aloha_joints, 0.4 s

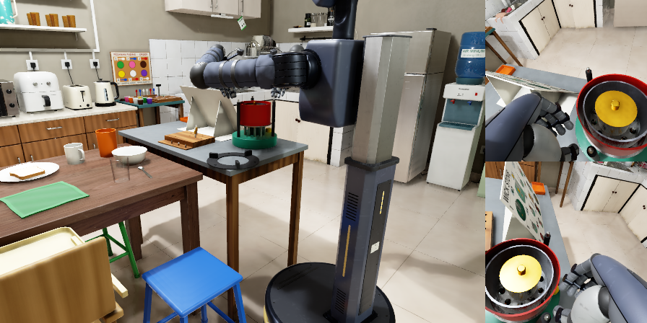R joints 80 43 -68 120 -121 96 -79, 518 -124 1059, 1 32 -95, 89 -43 -13, 21, tips 15 28 124, 21 65 125, 4 65 125, -12 65 122, -28 67 109. L joints 83 27 -69 75 88 -74 18, 619 53 1059, -27 -17 -95, -82 56 13, 21, tips 15 -29 124, 21 -64 125, 4 -65 125, -12 -65 122, -28 -67 109. Torso joints 700. Base. Camera -681 945 1248, 77 -56 -32, -59 -81 0
[1.455, 0.473, -1.202, 1.316, 1.528, -1.284, 0.311, 0.21, 0.015, -0.029, 0.124, 0.021, -0.064, 0.125, 0.004, -0.065, 0.125, -0.012, -0.065, 0.122, -0.028, -0.067, 0.109, 1.400, 0.752, -1.190, 2.092, -2.114, 1.678, -1.370, 0.22, 0.015, 0.028, 0.124, 0.021, 0.065, 0.125, 0.004, 0.065, 0.125, -0.012, 0.065, 0.122, -0.028, 0.067, 0.109, 0.700, 0.000, 0.000, 0.000]

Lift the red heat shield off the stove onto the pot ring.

[1.434, 0.440, -1.209, 1.277, 1.509, -1.254, 0.327, 0.22, 0.015, -0.029, 0.124, 0.021, -0.064, 0.125, 0.004, -0.065, 0.125, -0.012, -0.066, 0.122, -0.028, -0.066, 0.109, 1.366, 0.791, -1.196, 2.093, -2.141, 1.645, -1.356, 0.22, 0.015, 0.028, 0.124, 0.021, 0.064, 0.125, 0.004, 0.064, 0.125, -0.012, 0.064, 0.122, -0.028, 0.067, 0.109, 0.700, 0.000, 0.000, 0.000]
